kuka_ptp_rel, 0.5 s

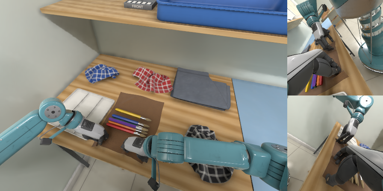R joints 55 20 -87 120 30 -66 30, 311 66 796, 0 0 -100, 38 93 0, 50, tips 16 14 122, 21 83 122, 4 74 125. L joints 9 49 -16 121 77 -77 -55, 340 224 796, 1 1 -100, -6 100 1, 0, tips 13 -50 123, 22 -51 126, 4 -51 126. Torso joints 271. Base. Head 9 49. Camera 160 12 1323, 65 10 -75, 15 -99 0

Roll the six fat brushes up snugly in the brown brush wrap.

R: PTP_REL {A1 0.70, A2 -0.95, A3 0.55, A4 -0.36, A5 1.13, A6 -0.80, A7 0.02}
R: GRIP(45.2)
R: SET_thumb({thumb_x -0.5, thumb_y 3.8, thumb_z 0.7})
R: SET_index({index_x 0.0, index_y -8.7, index_z 3.0})
L: SET_thumb({thumb_x 4.7, thumb_y -32.3, thumb_z -19.0})
L: SET_index({index_x -3.2, index_y 21.2, index_z -12.6})
L: SET_middle({middle_x 1.6, middle_y 10.6, middle_z -7.0})
